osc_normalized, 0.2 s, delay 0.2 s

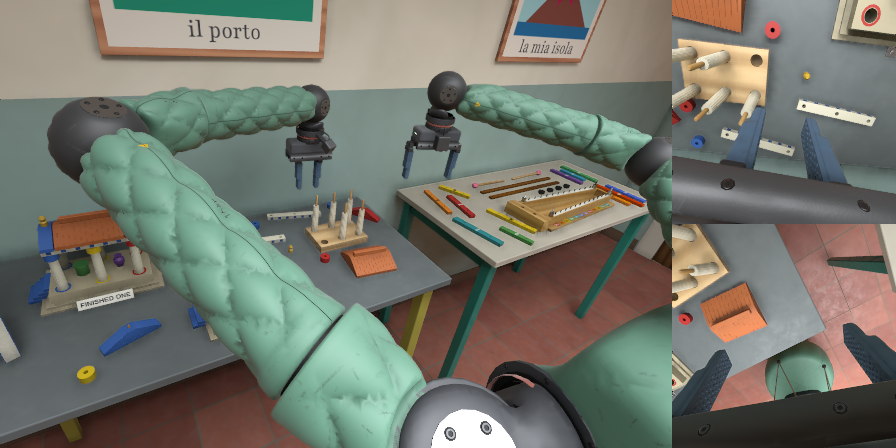R 761 -54 268, 0 0 -100, 0 -100 0, 110. L 829 251 209, -1 0 -100, -17 98 0, 36. Camera -58 411 651, 82 -23 -53, -21 -97 9

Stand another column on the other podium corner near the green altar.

[0.000, -0.004, 0.000, 0.000, 0.000, 0.000, -1.00, 0.082, -0.061, -0.249, 0.000, 0.000, 0.000, 0.34]
